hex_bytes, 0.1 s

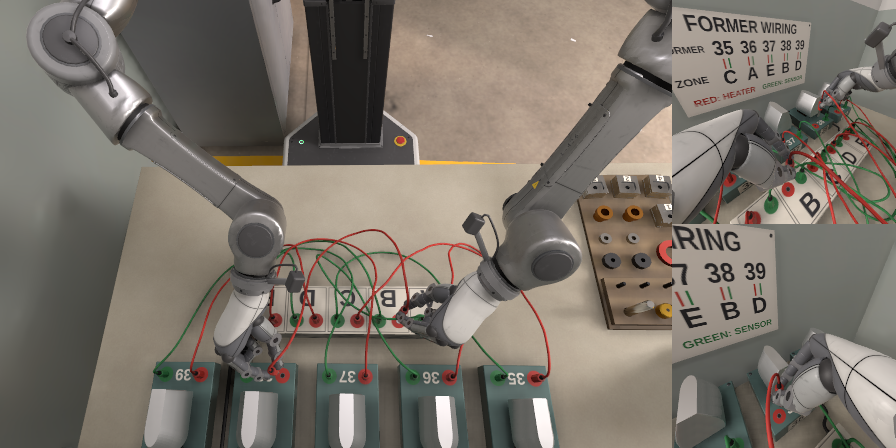R -132 707 62, 35 83 -43, -77 0 -63, 1, tips 17 39 135, 17 62 136, 7 48 68, -11 46 60. L 93 699 148, -52 83 23, 39 -1 92, 0, tips 17 -39 135, 23 -62 137, 7 -48 68, -11 -47 60. Base. Camera 844, -3 92 40, 100 4 0

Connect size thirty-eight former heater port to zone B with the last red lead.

7CA808850800800800FFF8008008008008008008008008008008008007D07F8843800800800FFF80D7FE7FF800800800800800800800800800800800800
